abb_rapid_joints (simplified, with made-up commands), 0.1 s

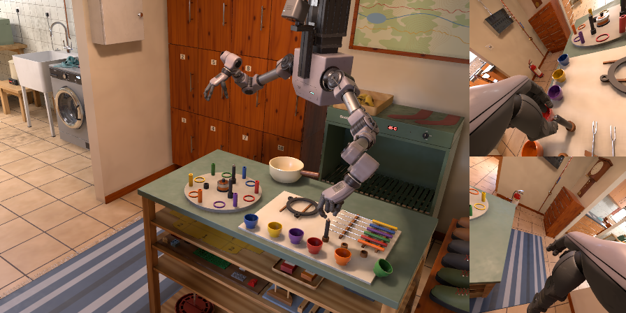R joints 28 51 121 -129 101 -156, 459 -312 292, 0 0 -100, 100 0 0, 96, tips 15 -12 123, 26 105 124, 5 106 125, -16 106 122, -40 102 103. L joints 27 64 48 82 -72 -55, 437 740 134, 0 0 -100, -97 25 0, 26, tips 15 -26 124, 22 -67 125, 5 -67 125, -11 -40 66, -27 -38 59. Torso joints 731. Base. Camera 1317 1761 931, -39 -83 -41, -91 41 3
T_ROB_R: MoveAbsJ [28.1,50.6,121.4,-128.9,101.3,-155.8], v10, fine, tool0;
T_ROB_R: g_MoveTo 96.0;
T_ROB_R: Set_thumb [15.0,-12.1,123.1];
T_ROB_R: Set_index [25.9,105.4,124.4];
T_ROB_R: Set_middle [5.0,106.3,125.3];
T_ROB_R: Set_ring [-16.1,106.2,121.7];
T_ROB_R: Set_little [-39.7,102.0,103.2];
T_ROB_L: MoveAbsJ [27.4,63.6,48.5,82.3,-72.2,-54.8], v10, fine, tool0;
T_ROB_L: g_MoveTo 25.7;
T_ROB_L: Set_thumb [14.9,-26.5,124.2];
T_ROB_L: Set_index [22.3,-67.2,125.1];
T_ROB_L: Set_middle [5.0,-67.1,124.8];
T_ROB_L: Set_ring [-11.3,-40.2,66.1];
T_ROB_L: Set_little [-27.1,-37.7,59.2];
Set_torso [731.2];
Set_base [0.0,0.0,0.0];

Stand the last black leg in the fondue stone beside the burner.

T_ROB_L: MoveAbsJ [30.3,60.9,43.7,79.7,-71.6,-58.3], v200, fine, tool0;
T_ROB_L: g_MoveTo 25.4;
T_ROB_L: Set_thumb [14.9,-26.1,124.3];
T_ROB_L: Set_index [22.5,-66.4,125.1];
T_ROB_L: Set_ring [-11.5,-40.2,66.2];
T_ROB_L: Set_little [-27.1,-37.7,59.3];
